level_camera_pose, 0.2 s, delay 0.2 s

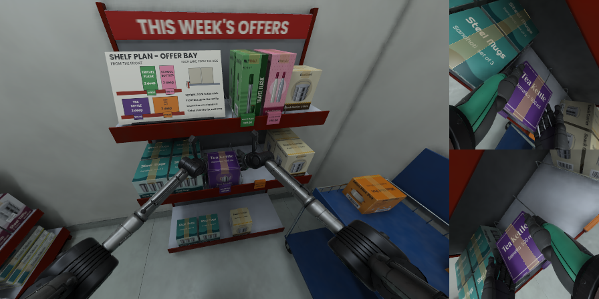R 7 481 539, -90 36 24, 42 59 69, 30, tips 55 104 74, 27 143 97, 4 153 103, -17 144 98, -40 122 86. L -23 481 530, 81 35 48, 58 -60 -55, 29, tips 56 -104 75, 28 -143 97, 5 -153 102, -17 -145 98, -40 -125 82. Base. Head 0 36. Camera 1427, 0 61 79, 100 0 0
R502620385410536524542559569030t500500500i500500500m500500500r500500500l500500500 L494620383581535548558440445029t500500500i500500500m500500500r500500500l500500500 B500500500 E500500

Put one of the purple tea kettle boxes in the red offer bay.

R503620385408533521538561570025t501500500i499496504m500496504r501494506l501496505 L493620382584531545554438443012i498509509m498506506r499504504l500502503
